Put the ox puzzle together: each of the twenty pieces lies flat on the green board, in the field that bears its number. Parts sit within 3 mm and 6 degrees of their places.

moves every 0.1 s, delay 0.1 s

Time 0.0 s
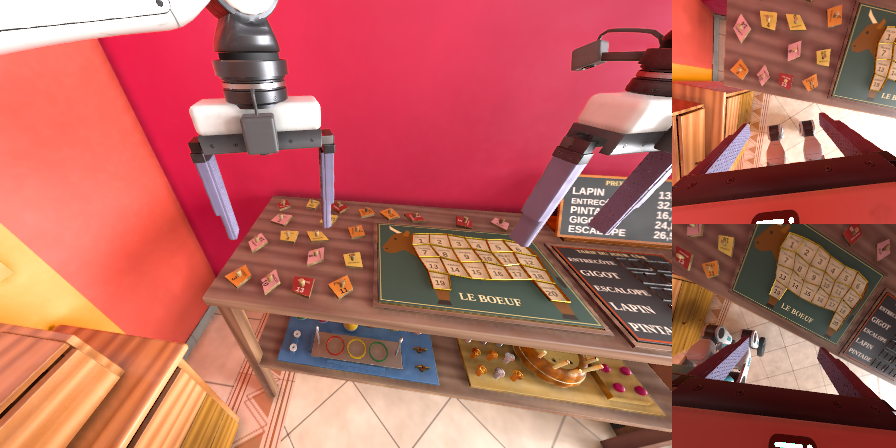C537 R580553312500600500598500520128e626506256 L479555318500600500598500520128e419501274 E489537

hold
B500500498
B500500492
B500500485
B500500477
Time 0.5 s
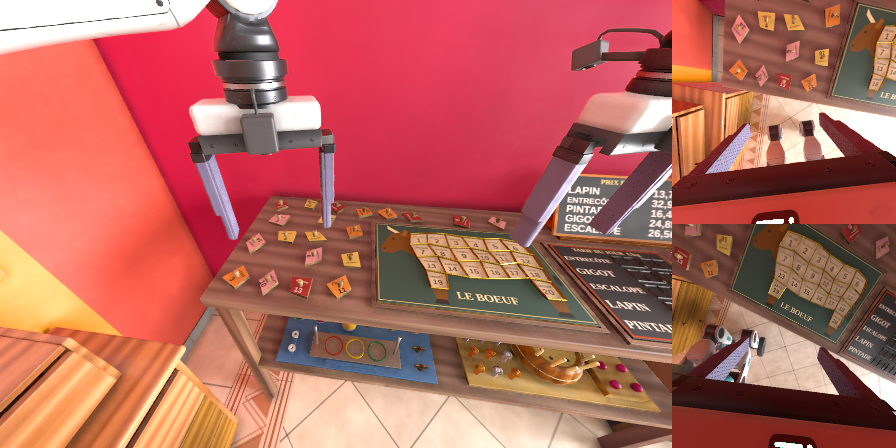C537 R580553312500600500598500520128e626506256 L479555318500600500598500520128e419501274 E489537

L501500500 B500500469
R501500499 B500500462
B500500456
B500500449
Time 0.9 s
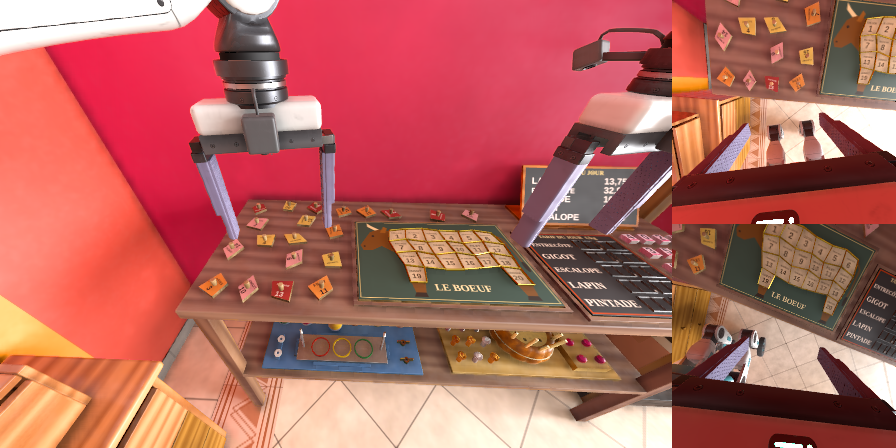C537 R580553312500600500598500520128e626506258 L479555318500600500598500520128e418501272 E489537

B500500443
B500500438
L501500500 B500500433
B500500428
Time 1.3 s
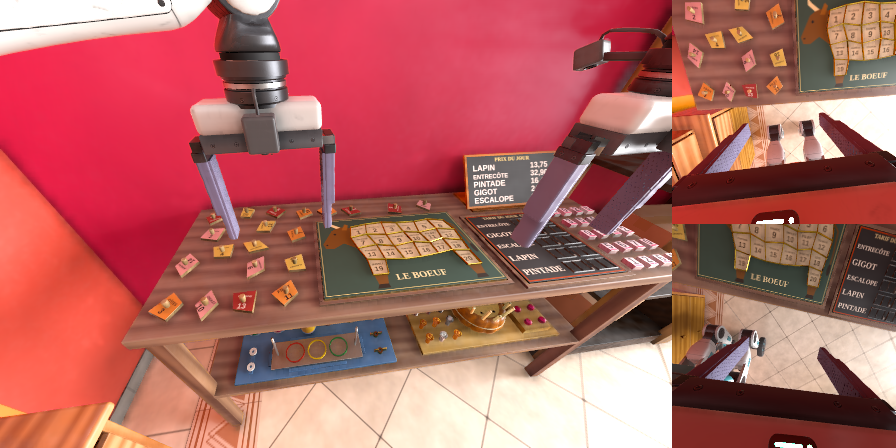C537 R580553312500600500598500520128e625506259 L479555318500600500598500520128e418501271 E489537

R501500500 B500500425
B500500422
B500500420
B500500418
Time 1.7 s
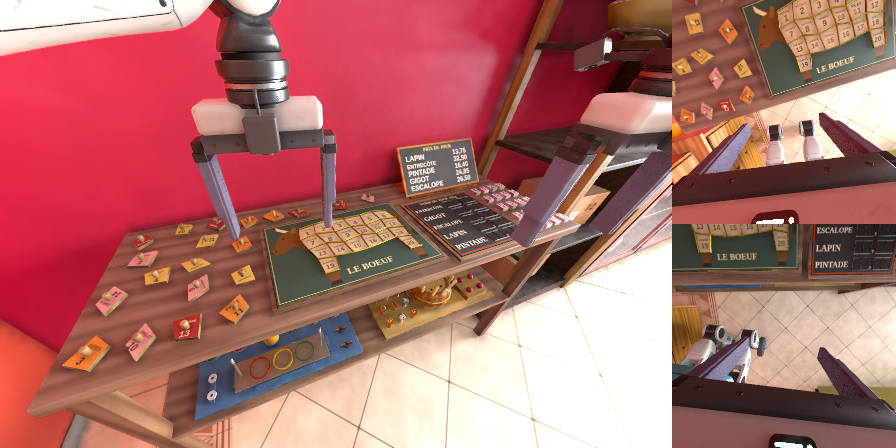C537 R581553312500600500598500520128e625506260 L479555318500600500598500520128e418501271 E489537

B500500417
B500500417
B500500418
B500500419
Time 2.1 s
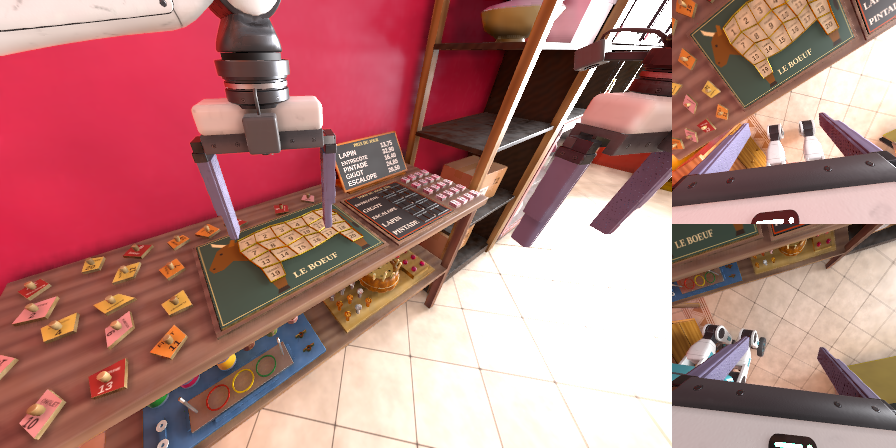C537 R581553312500600500598500520128e625506260 L479555318500600500598500520128e418501271 E489537

B500500421
B500500424
B500500427
B500500431
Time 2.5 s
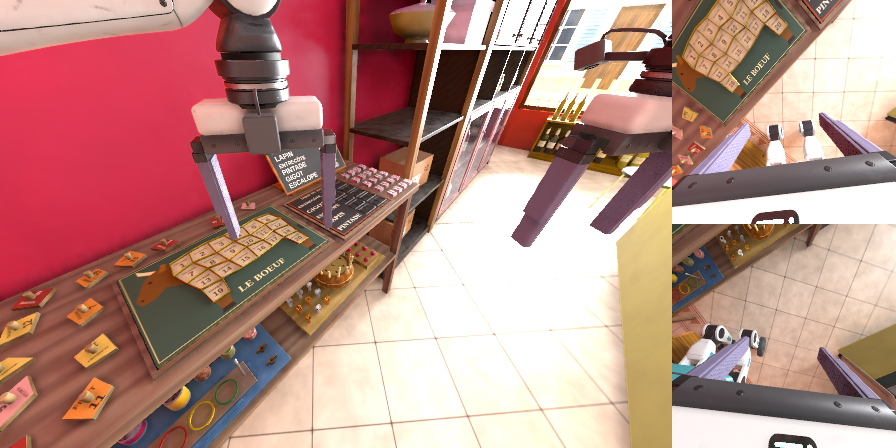C537 R581553312500600500598500520128e625506259 L479555318500600500598500520128e418501271 E489537

B500500436
B500500441
B500500447
R499500500 B500500453
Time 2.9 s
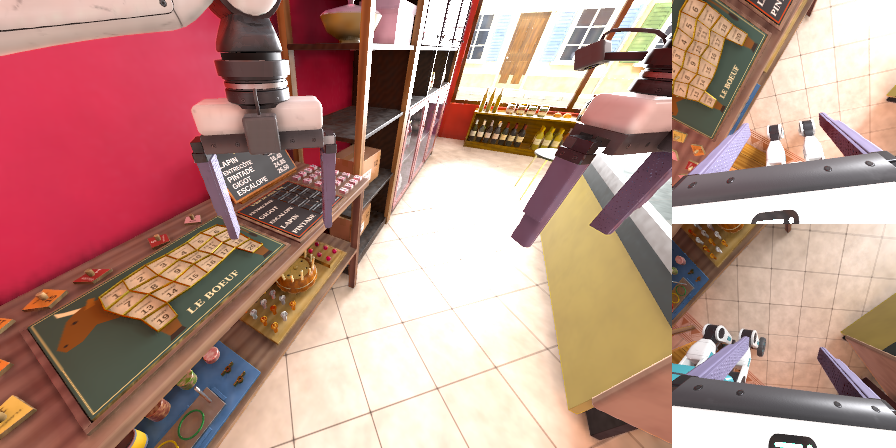C537 R581553312500600500598500520128e627506256 L479555318500600500598500520128e420501274 E489537

L499500500 B500500460
B500500467
B500500474
B500500481
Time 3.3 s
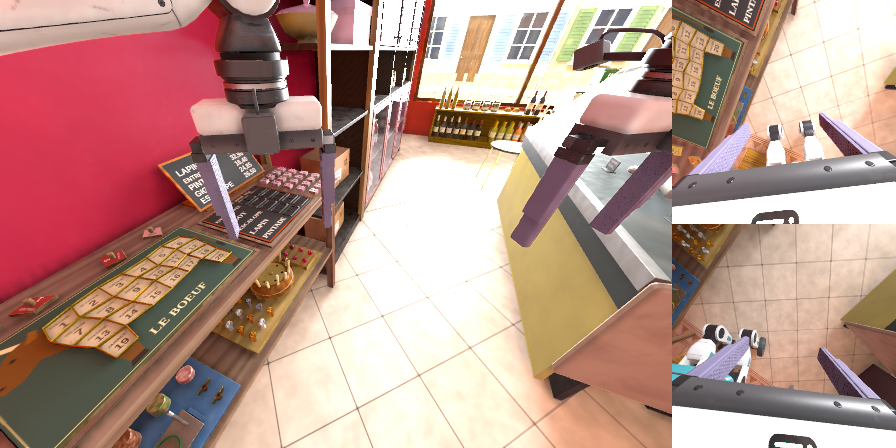C537 R580553312500600500598500520128e626506257 L479555318500600500598500520128e419501273 E489537

B500500489
R499500501 L499500500 B502500496
B509500500
B521500500
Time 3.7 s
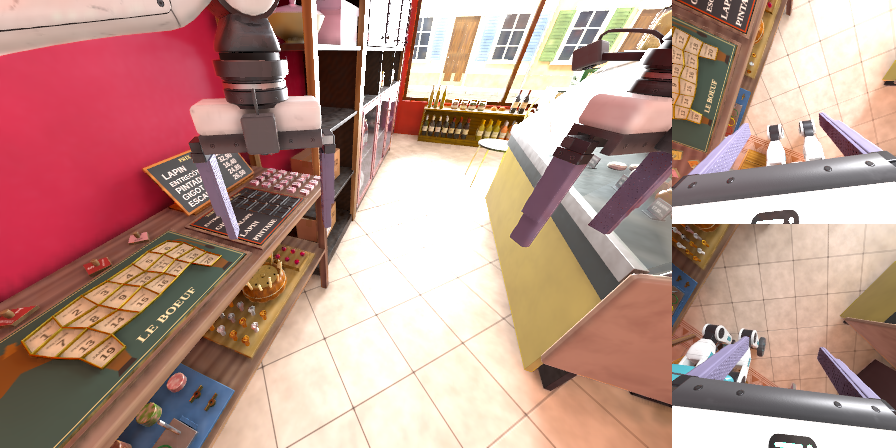C537 R580553312500600500598500520128e626506256 L479555318500600500598500520128e419501274 E489537

B535500500
B546500499
B555500499
B560500499
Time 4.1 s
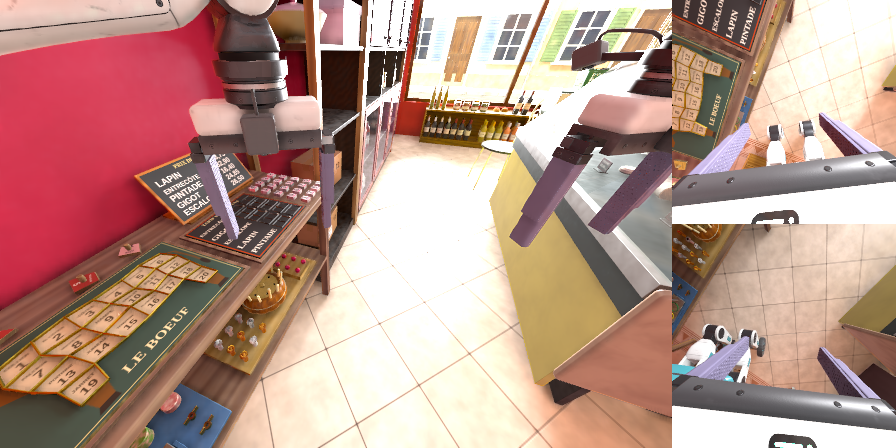C537 R580553312500600500598500520128e627506253 L479555318500600500598500520128e420501271 E489537

B562500499
B561500499
B557500499
B550500500
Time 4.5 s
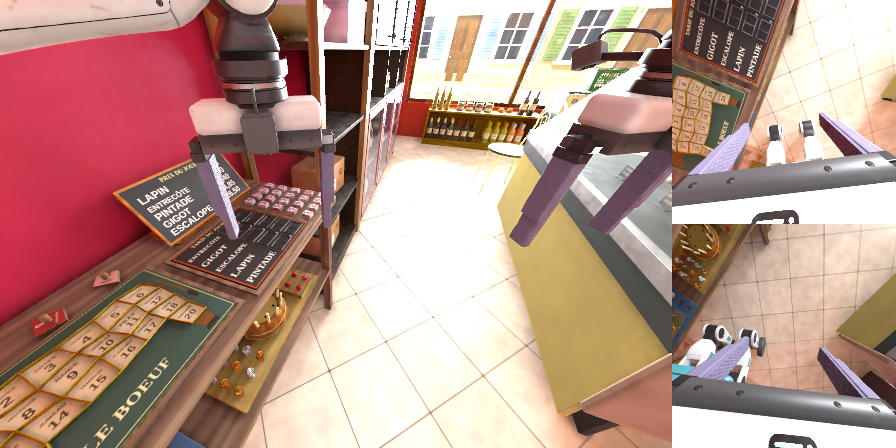C537 R580553312500600500598500520128e626506256 L479555318500600500598500520128e419501274 E489537

B540500500
B528500500
B515500499
B504500503
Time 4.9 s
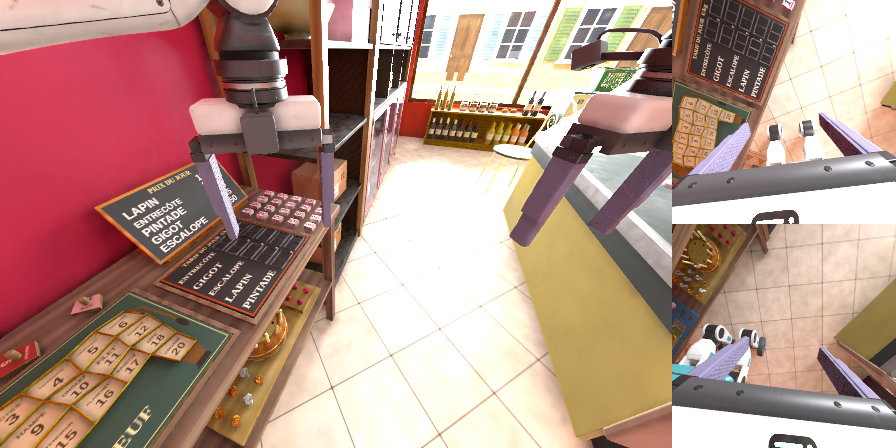C537 R580553312500600500598500520128e626505255 L479555318500600500598500520128e419501272 E489538

B499500514
B498500528
R499500501 B500500542
R499500501 L498500500 B501500555
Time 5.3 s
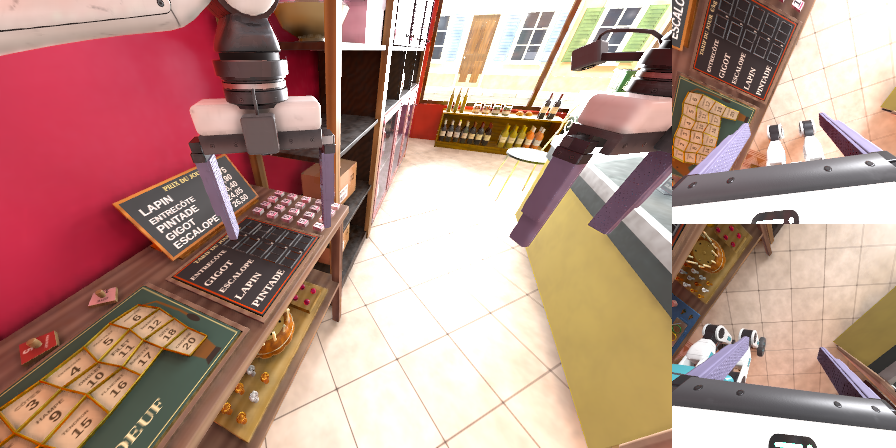C537 R580553312500600500598500520128e627506254 L479555318500600500598500520128e420501275 E489537

B501500564
R499500500 L499500500 B500500570
R499500500 B500500572
B500500571
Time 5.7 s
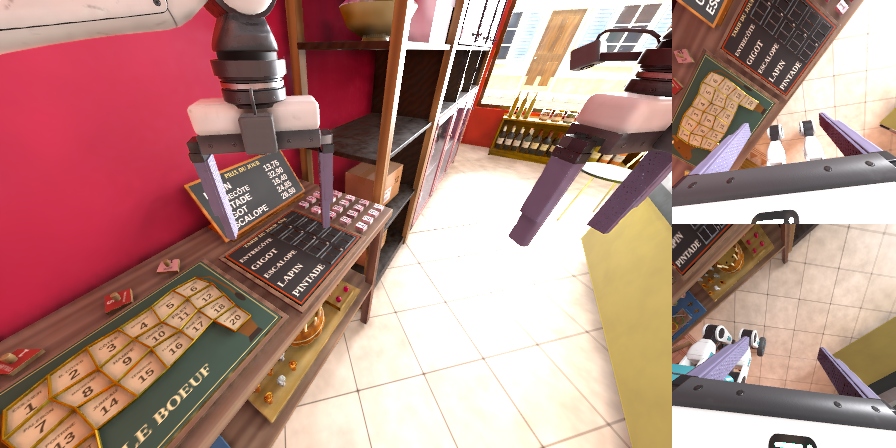C537 R580553312500600500598500520128e627505253 L478555318500600500598500520128e421501276 E489537

B500500568
B500500561
B500500551
B500500538
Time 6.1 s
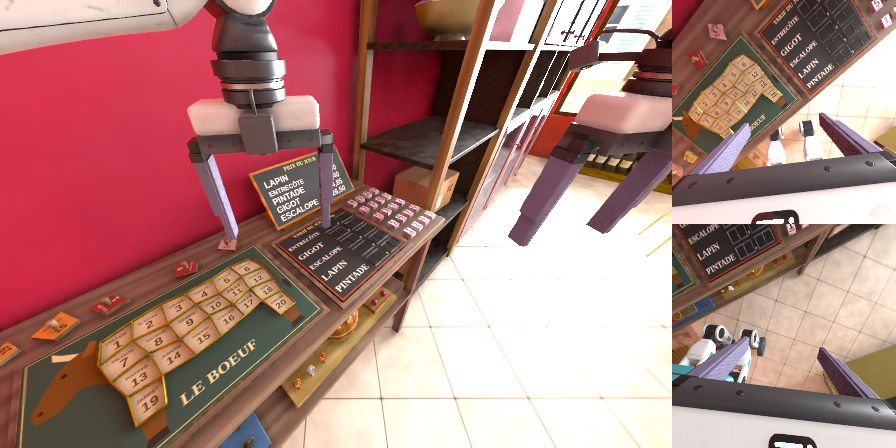C537 R580553312500600500598500520128e627505254 L478555318500600500598500520128e420501275 E489537

R501500500 B500500524
R501500499 L501500500 B500500510
R502500499 L502500500
hold
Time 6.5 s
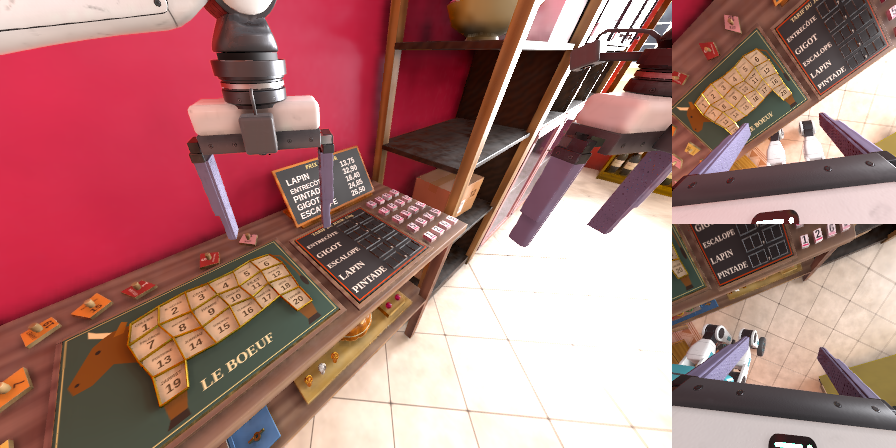C537 R580553312500600500598500520128e626505256 L479555318500600500598500520128e419501274 E489537

R500500500
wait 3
E502500
E518500
E547501
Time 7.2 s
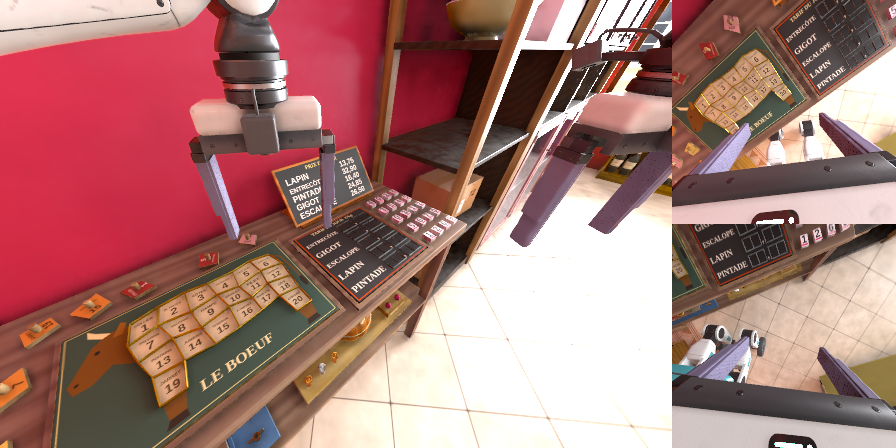C537 R580553312500600500598500520128e626506256 L479555318500600500598500520128e419501274 E489537

E581501
E610501
E625501
E624501
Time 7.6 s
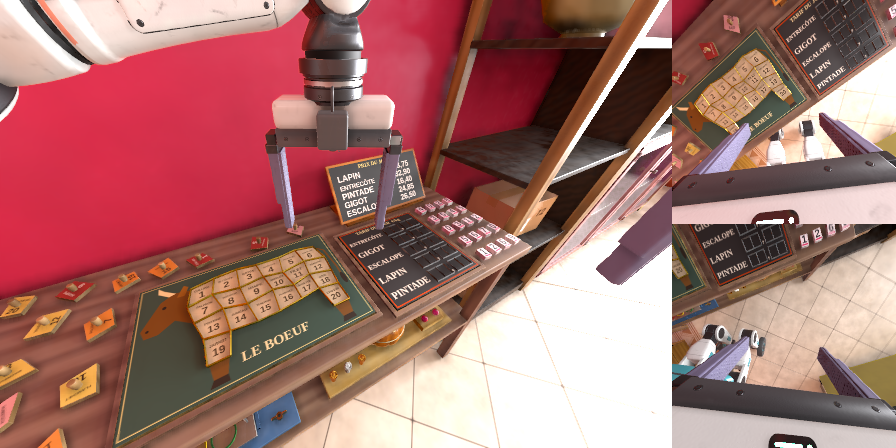C538 R601553286500600500600500492128e629505219 L505555320500600500600500492128e435501295 E505538

E607501
E575501
hold
hold
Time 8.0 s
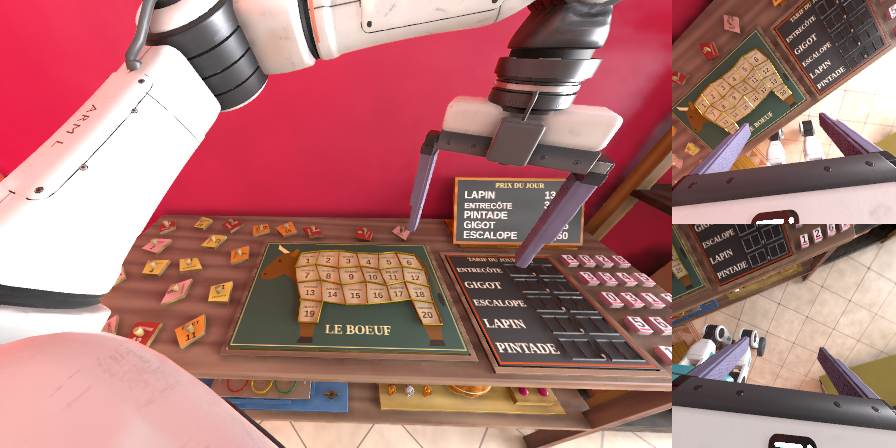C538 R616553233500600500584500446128e611505161 L547555307500600500584500447128e474501317 E533538

hold
hold
hold
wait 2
L499502504500500500460
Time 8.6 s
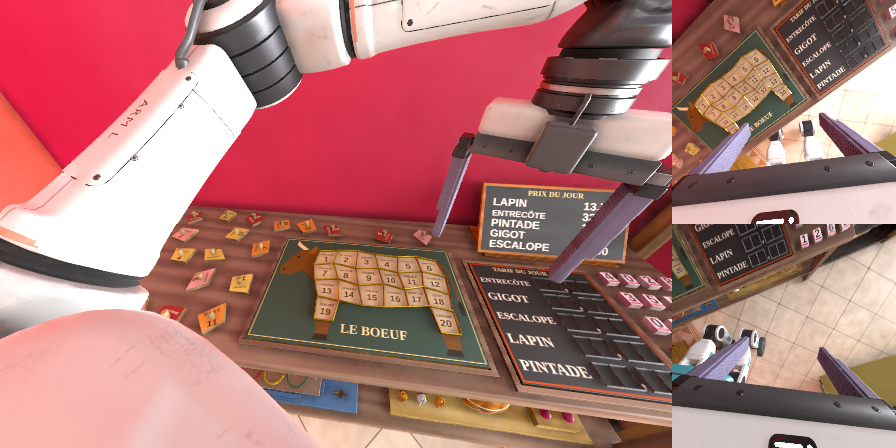C538 R616553226500600500581500441128e606505154 L552555304500600500581500442128e479501318 E536538

L498505510500501500460
L497510518501501499460
L495514525502502499500
L493517533502503499500
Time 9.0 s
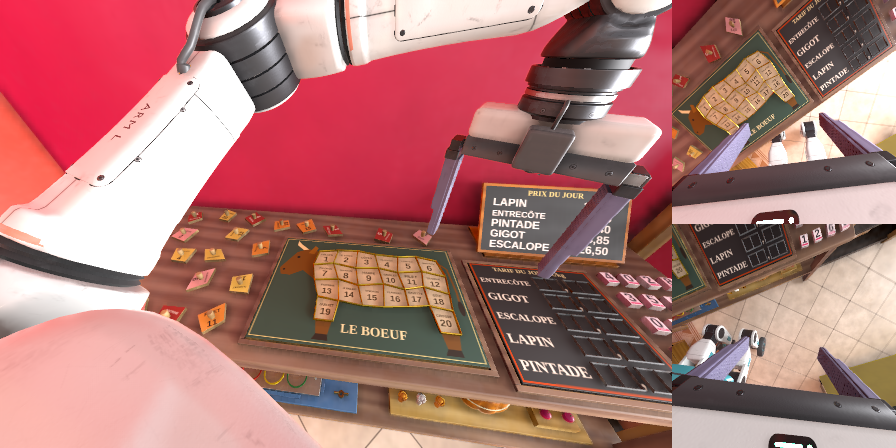C538 R616553226500600500581500441128e606505154 L551557307500600500581500441128e477502320 E536538

L493520538502503498460
L492521541502503498460
L492521541502503498460e486512511
L492521540502503499475e487511509
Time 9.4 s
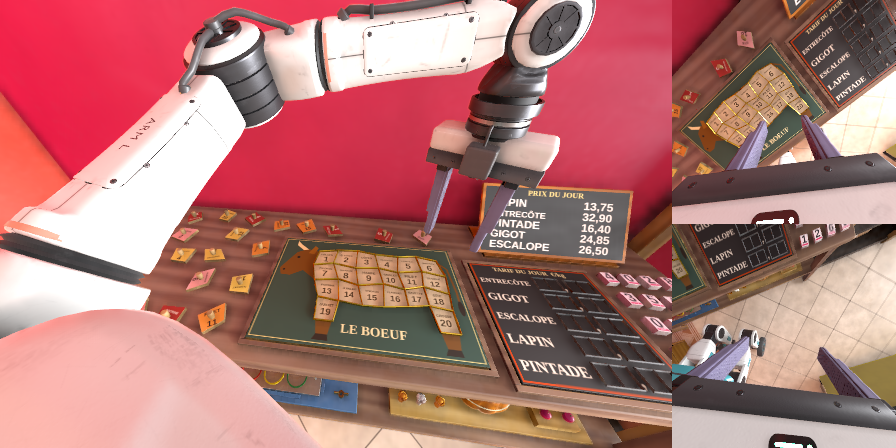C538 R616553226500600500581500441128e606505154 L548566324503600503578500437053e471508326 E536538

L492521540503503498500
L492522541503503498500
L492522541502503498500
L493521540502502498500
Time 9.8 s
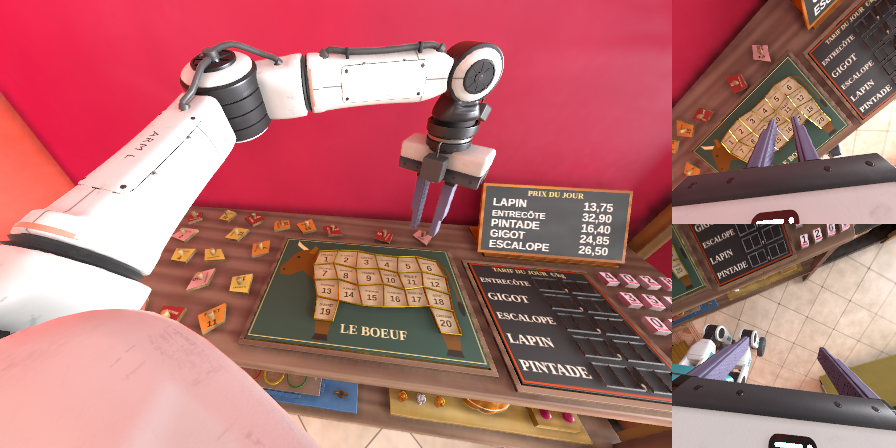C538 R616553226500600500581500441128e606505154 L544575342506600506575500433028e466514330 E536538

L492521540503502498500
L492524540503503498500
L492529541502503498500e497516505
L493533540502503498500e499516504
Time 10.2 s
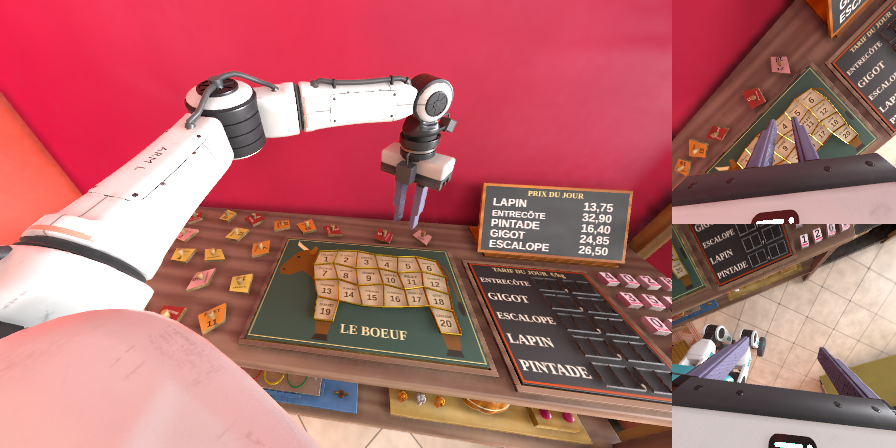C538 R616553226500600500581500441128e606505154 L541585360509599509572500431028e463521333 E536538

L493535539503503498500
L493535534503503499500
L495531528502502499500
L497522519
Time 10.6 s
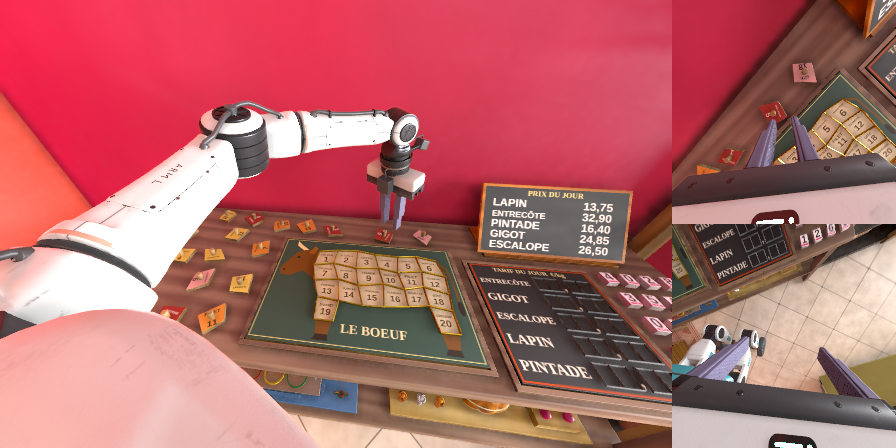C538 R616553226500600500581500441128e606505154 L538598375511599511569500428028e463530335 E536538

L498514511501501499500
L500507504
L500502501
hold
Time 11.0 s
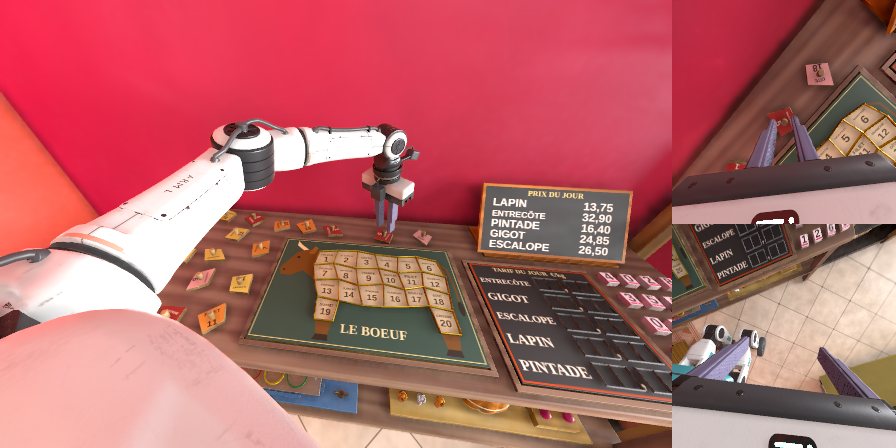C538 R616553226500600500581500441128e606505154 L536607382513599512567500426028e464534335 E536538

hold
hold
L500505500
L501510500
L501513500
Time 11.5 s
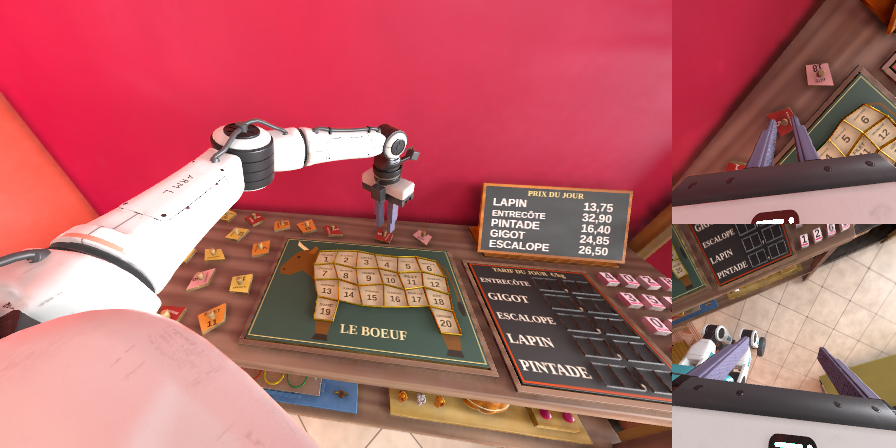C538 R616553226500600500581500441128e606505154 L536608382513598512567500426028e464535335 E536538

L501511500
L500508500
L500505500
hold
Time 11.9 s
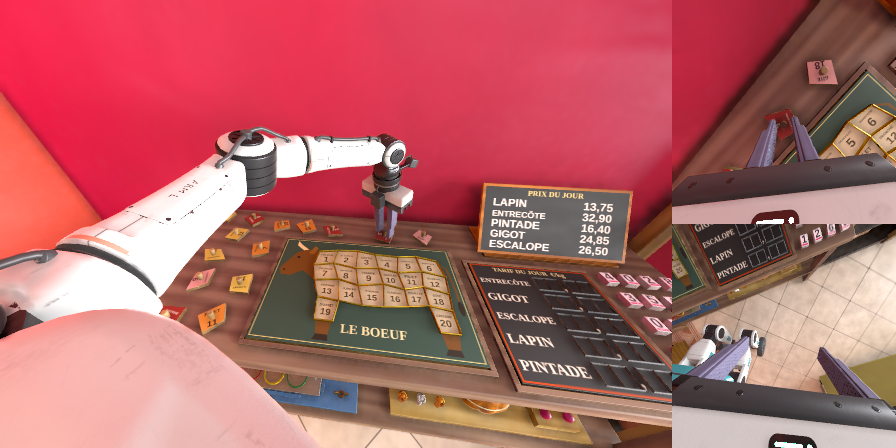C538 R616553226500600500581500441128e606505154 L537613382513599512567500426028e465537335 E536538

hold
L500500500500500500472
hold
hold
hold
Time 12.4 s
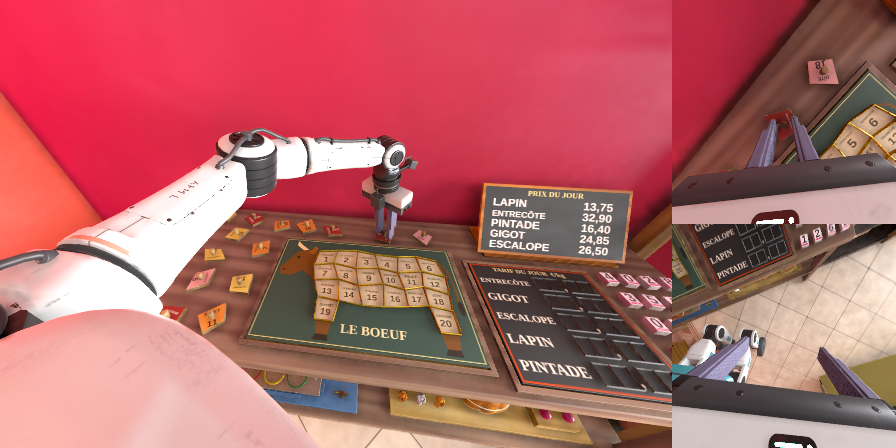C538 R616553226500600500581500441128e606505154 L537613382513598512567500426018e465537335 E536538

hold
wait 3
L500494500
L500487500500499500500
L500478499500496500500e499486499
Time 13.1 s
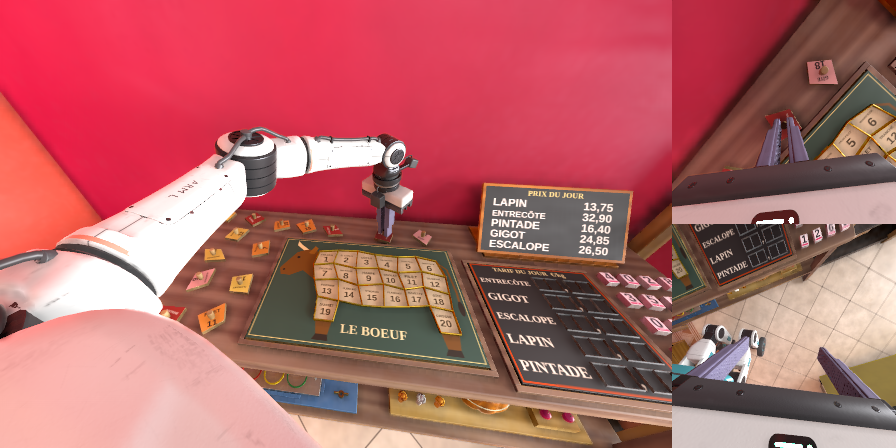C538 R616553226500600500581500441128e606505154 L537612382513598512568500426011e465537335 E536538

L501473496500492500500e499484499
L503472492500486500500e500483498
L504475489499479500500e503483497
L505484485499472500500
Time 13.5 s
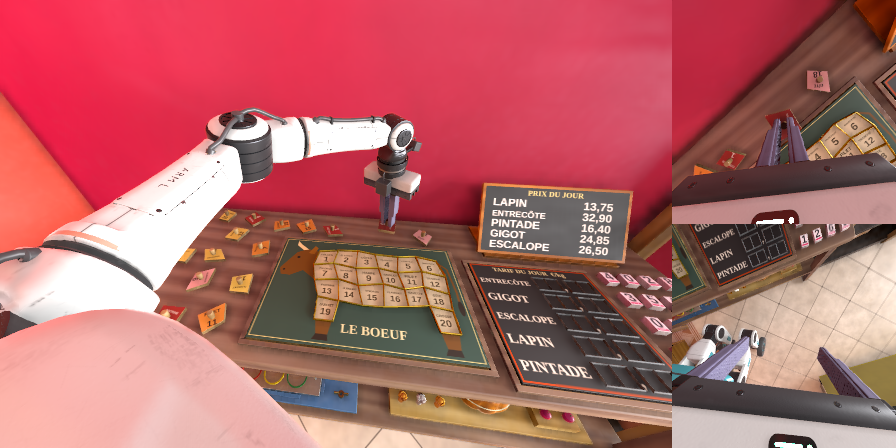C538 R616553226500600500581500441128e606505154 L538600380511598514579500438011e464531334 E536538

L506493483500468500500
L506498482500466500500
L506499482499465500500
L506500482499465500500e516494494
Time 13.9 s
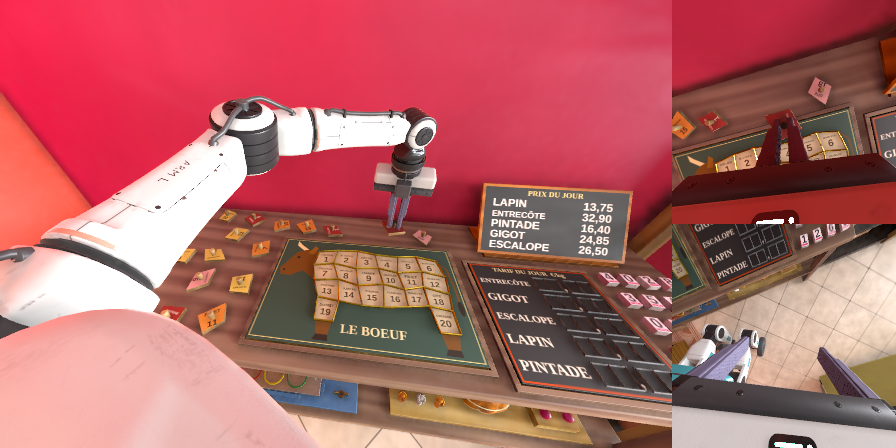C538 R616553226500600500581500441128e606505154 L540597372503598517598500482011e467527333 E536538

L506500482500466500500e517492493
L506499482500466500500
L506500482500465500500
L506501482500465500500
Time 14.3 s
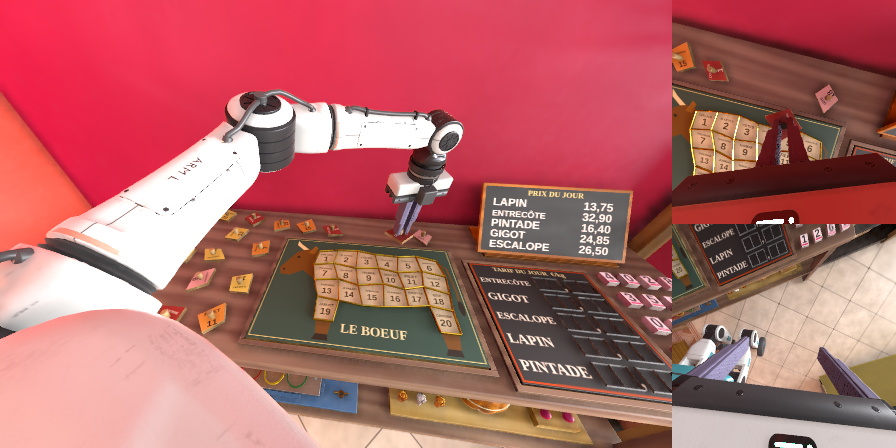C538 R616553226500600500581500441128e606505154 L543597365494599516594500533011e474524330 E536538

L506502482500465500500
L506505482499466500500
L506509482499467500500e515504493
L505511485500471500500e512503494
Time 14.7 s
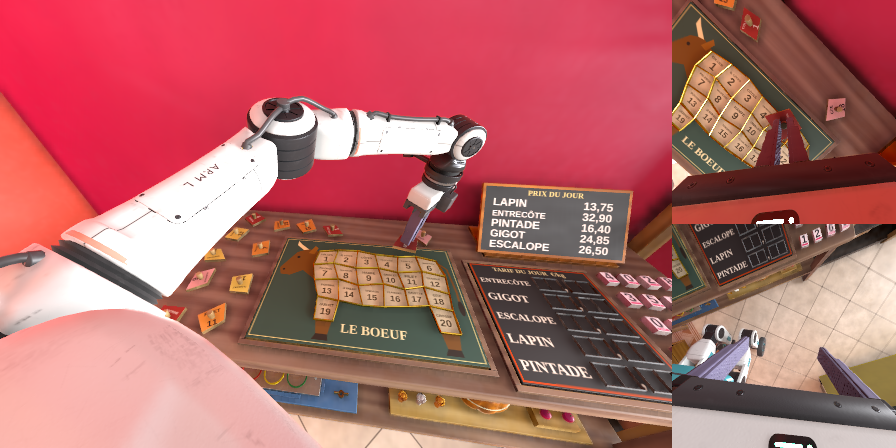C538 R616553226500600500581500441128e606505154 L545599357487599510565501576011e482525327 E536538

L504511488501476500500
L503510492500484500500
L502507495500490500500
hold
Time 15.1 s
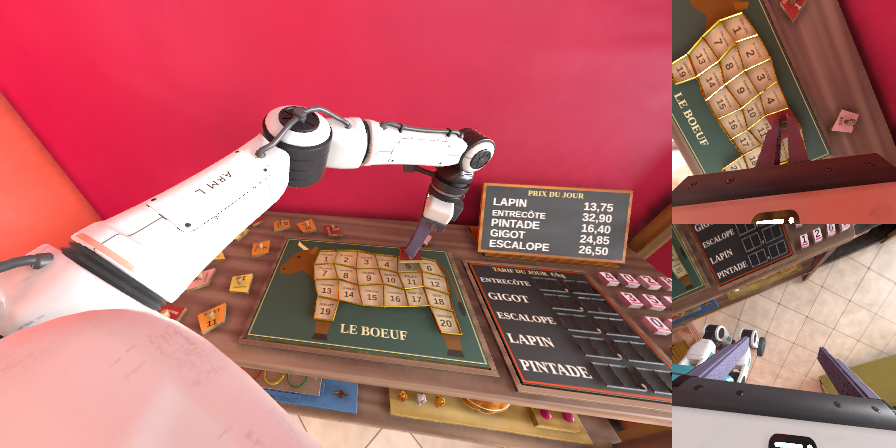C538 R616553226500600500581500441128e606505154 L547603352484599506538501592011e486527325 E536538

L500501499
hold
hold
L500505500
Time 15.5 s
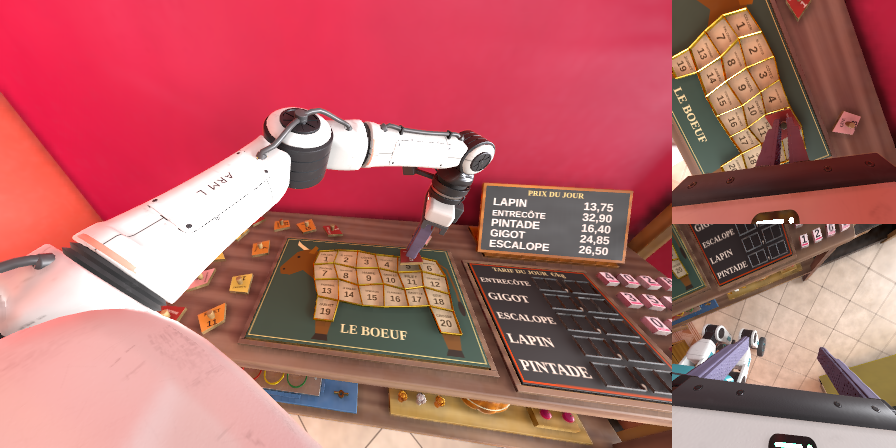C538 R616553226500600500581500441128e606505154 L547604352484599506536500593011e487528325 E536538

L500511500
L500513501
L500511501
L500508500
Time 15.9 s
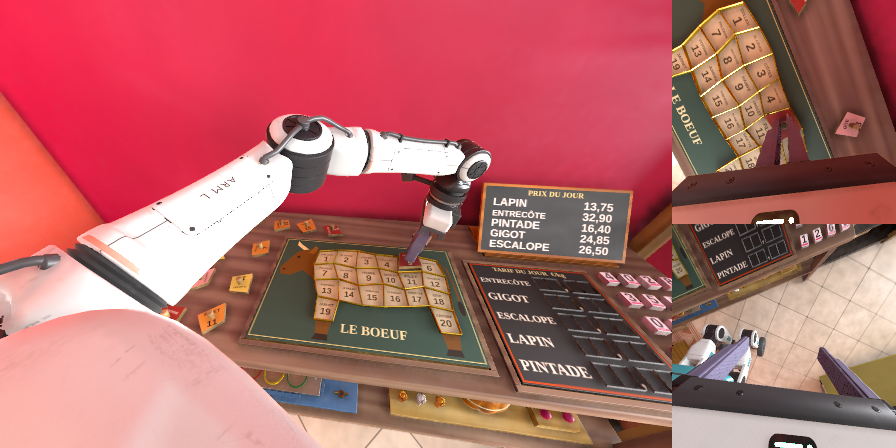C538 R616553226500600500581500441128e606505154 L547608352484599506536500593011e487530325 E536538

L500505500
L500503500
L500502500500500500517
hold
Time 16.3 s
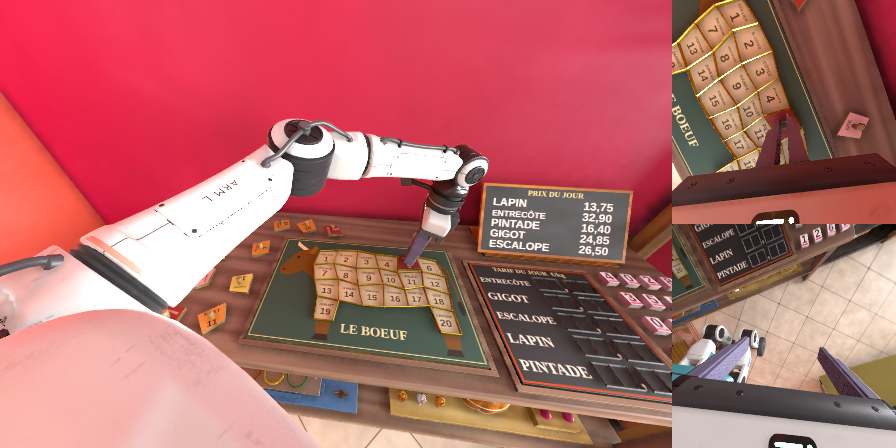C538 R616553226500600500581500441128e606505154 L547610352484599506537500593011e487531326 E536538

hold
hold
L500500500
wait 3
L500496500
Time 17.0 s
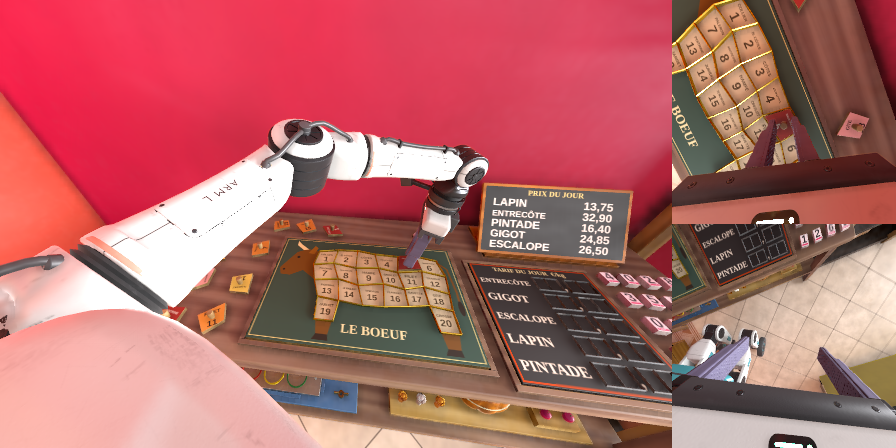C538 R616553226500600500581500441128e606505154 L547610352484599506537500593028e487531326 E536538

L498491501
L494486504500504499500
L488484509499509498500
L479486516499514498500e473487511
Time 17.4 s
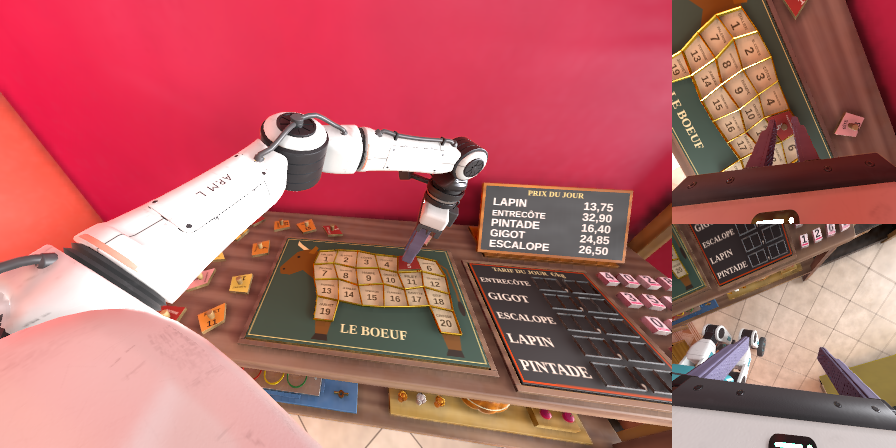C538 R616553226500600500581500441128e606505154 L545605353485599507541500591028e485529327 E536538

L472490521499519498500e466489513
L466495524498524498500e459495514
L463498527497526497500e457499513
L462500528497527497500
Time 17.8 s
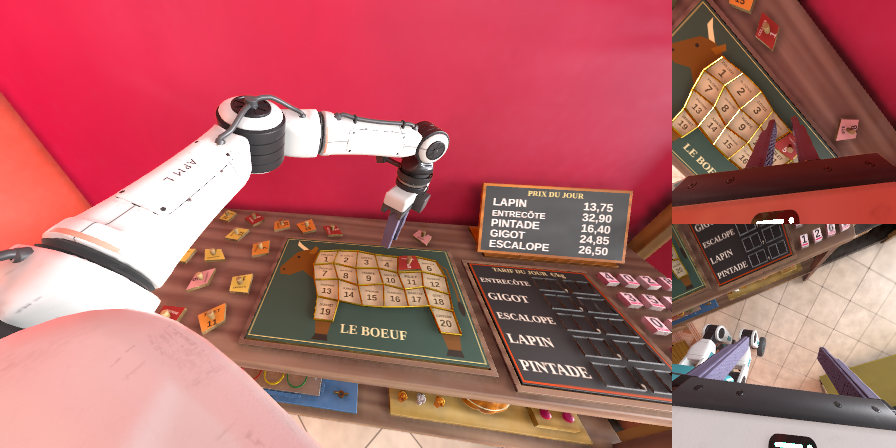C538 R616553226500600500581500441128e606505154 L532602362491599508567500575028e470525332 E536538

L462501528497527498500
L461503528497527499500
L461504528497527499500
L462506528497527499500e475507502
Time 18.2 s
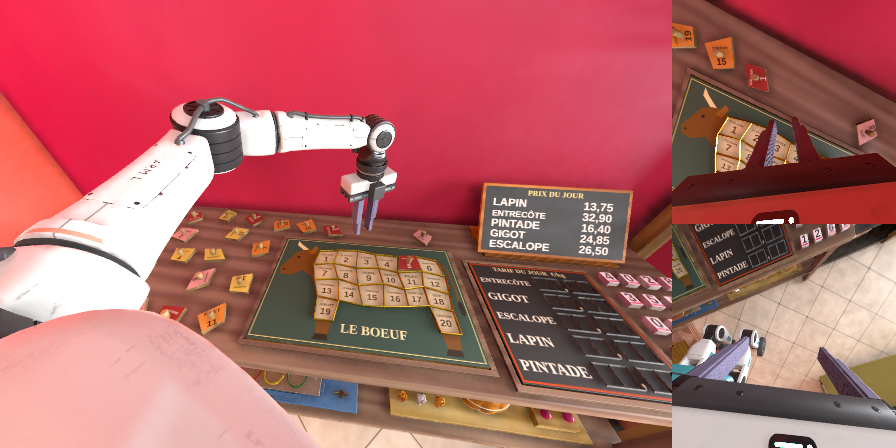C538 R616553226500600500581500441128e606505154 L518602373497600506588500547028e453527335 E536538

L463508527496527499500e482506501
L468510523497524500500
L474510519498519500500
L482507513499513500500
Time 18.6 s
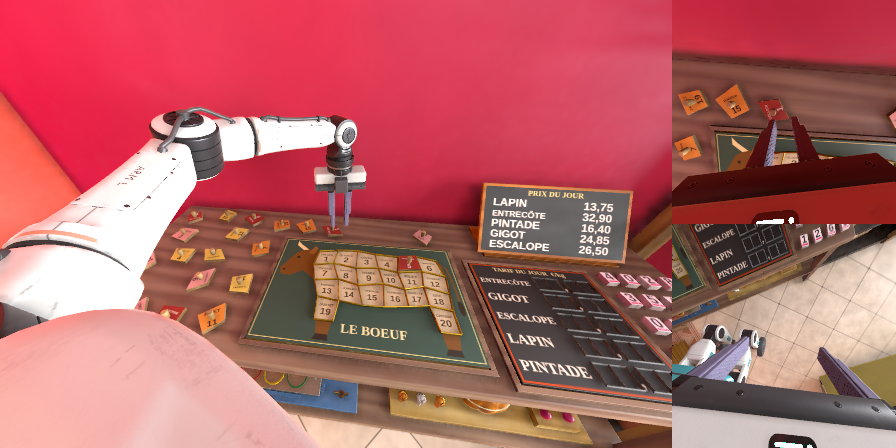C538 R616553226500600500581500441128e606505154 L501606385500600501600500506028e444531336 E536538

L489505508499508500500
L496502503
hold
hold
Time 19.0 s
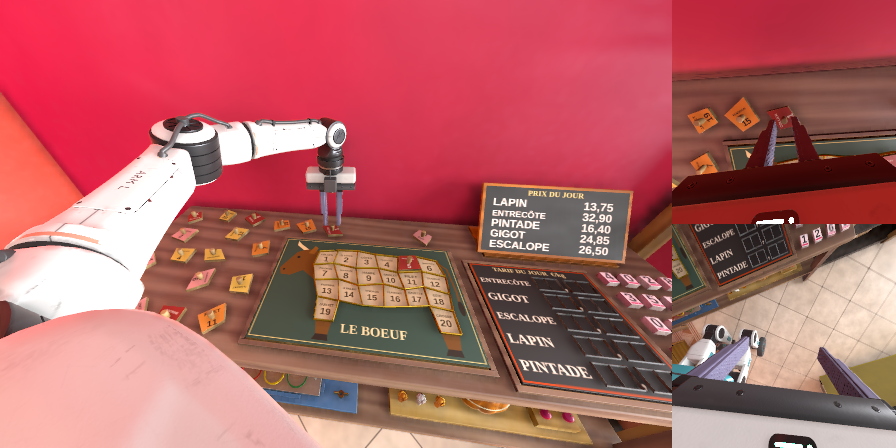C538 R616553226500600500581500441128e606505154 L496608388501600500600499496028e442533336 E536538

hold
L500505502500500501500
L500510503
L501512502
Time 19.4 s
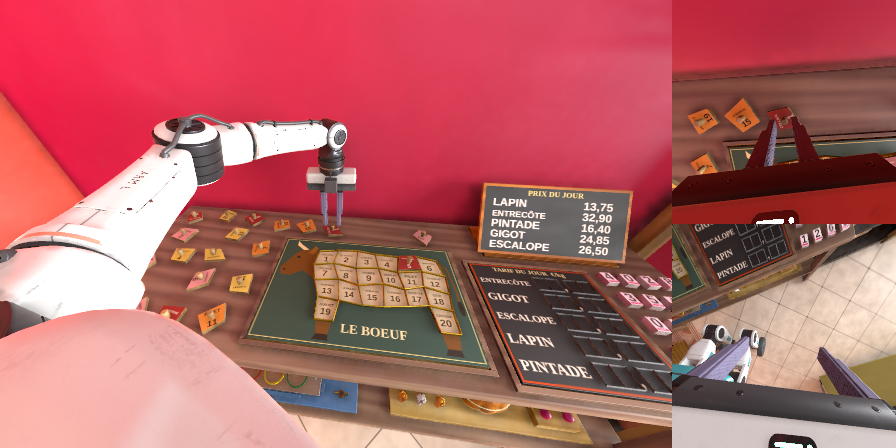C538 R616553226500600500581500441128e606505154 L496609389500600500600500496028e443533336 E536538

L500511500
L500508500
L500505500
hold
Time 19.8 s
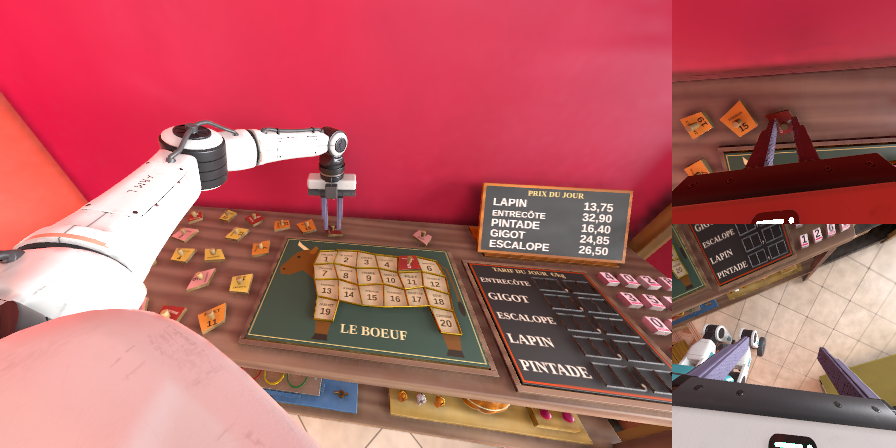C538 R616553226500600500581500441128e606505154 L496613389500600500600500496028e444535336 E536538

hold
L500500500500500500472
hold
hold
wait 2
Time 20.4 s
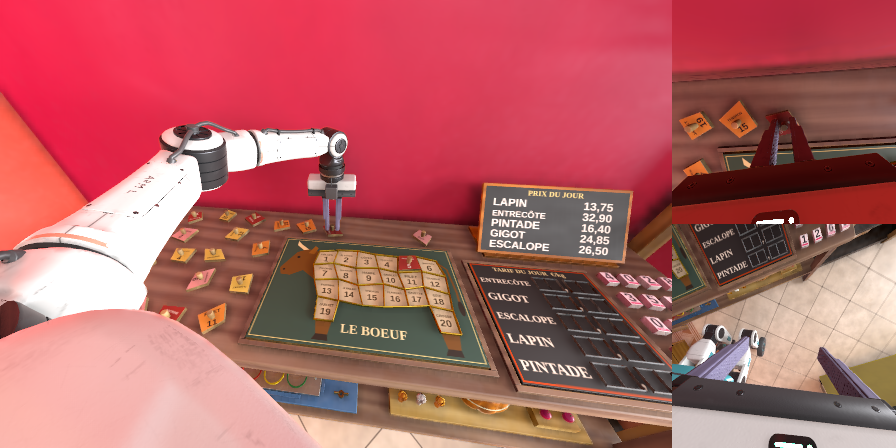C538 R616553226500600500581500441128e606505154 L497614389500600500600500496020e444536336 E536538

hold
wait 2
L500494500
L500487499500501500500
L500478498500504500500
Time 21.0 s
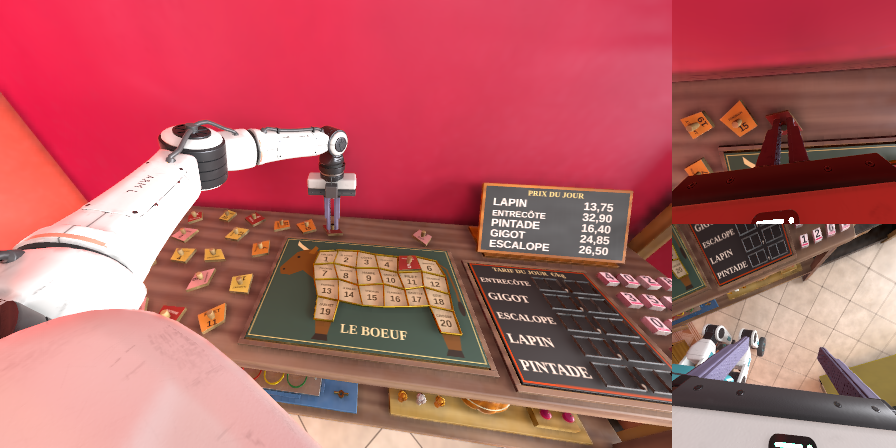C538 R616553226500600500581500441128e606505154 L497612389500600500600500496011e444535336 E536538

L499472495500508500500
L499471491500515500500e492484498
L498475487500523501500
L498484483500530501500
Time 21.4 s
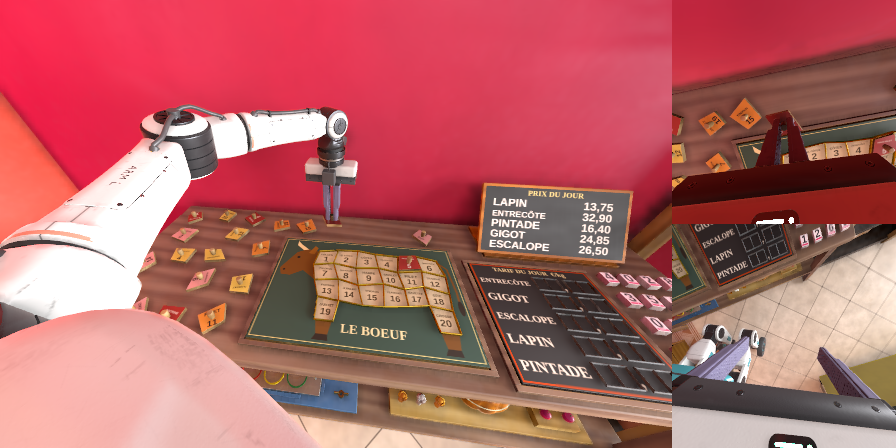C538 R616553226500600500581500441128e606505154 L496602387500600500599500483011e441530336 E536538

L498492480499535500500
L497497479499537500500
L497499479500537500500e484498497
L498500479500537500500e487496497
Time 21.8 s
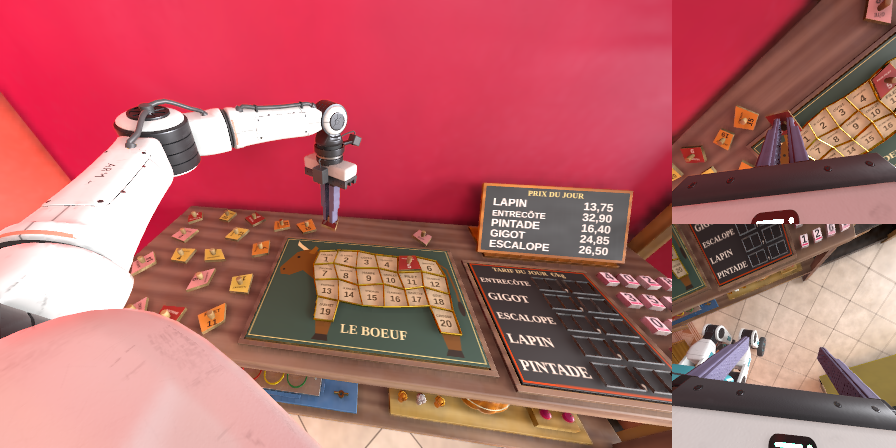C538 R616553226500600500581500441128e606505154 L495597377500600501574501432011e435528335 E536538

L498501478499538500500
L497502478499538501500
L497502479499537501500
L498505479499537500500
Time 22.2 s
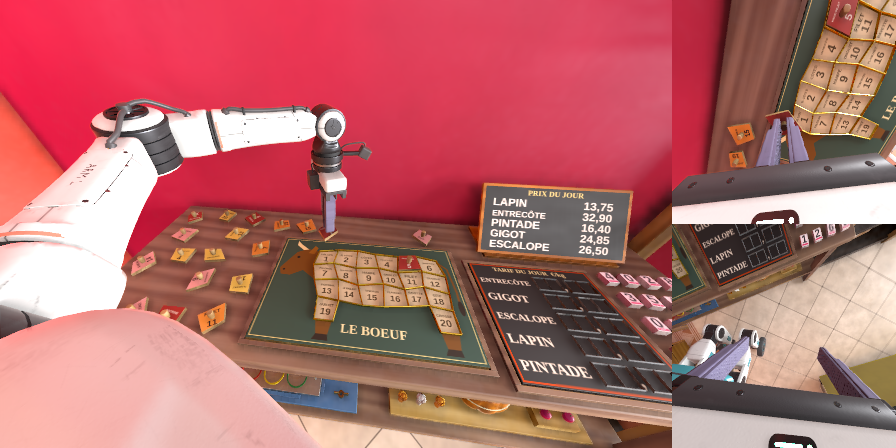C538 R616553226500600500581500441128e606505154 L494598369499600501532501405011e428528333 E536538

L498510480500536500500
L498512483500531500500e492503498
L499512486499525500500e493502498
L499510490499518500500e496502499
